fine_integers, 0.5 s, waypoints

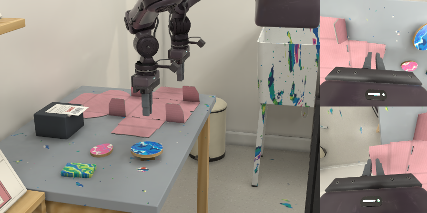R 463 -248 52, -1 -1 -100, -2 100 -1, 12. L 434 190 70, 0 2 -100, -1 100 2, 12. Base. Camera -66 1453 576, 32 -88 -34, -94 -34 -2
46276,-24758,5196,244,-31351,202,1166,43442,19018,6956,203,-31370,-389,1186,0,0,0

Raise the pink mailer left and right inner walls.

48522,-28177,3564,134,-31396,42,1166,47918,26295,3520,186,-31388,-34,1186,-1,3,-2
